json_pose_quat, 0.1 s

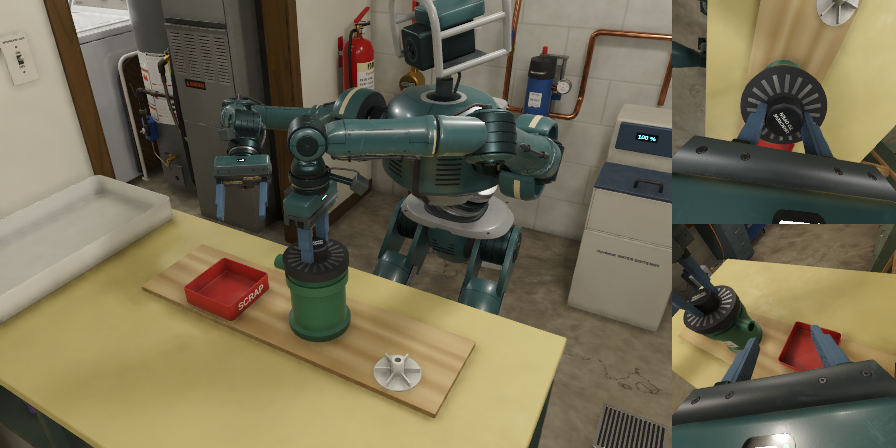R 490 -220 188, 68 46 -57, 55 -83 0, 72. L 513 -28 184, 1 1 -100, 99 12 1, 47. Base. Camera 1172 463 730, -71 -48 -52, -54 84 -4
{"right": {"position": [0.490, -0.220, 0.188], "rotation": [0.135, -0.848, -0.256, -0.444], "gripper": 0.072}, "left": {"position": [0.513, -0.028, 0.184], "rotation": [0.001, -0.664, -0.747, -0.006], "gripper": 0.047}, "base": [0.000, 0.000, 0.000]}

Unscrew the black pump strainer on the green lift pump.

{"left": {"position": [0.514, -0.026, 0.182], "rotation": [-0.001, -0.674, -0.739, -0.010], "gripper": 0.059}}
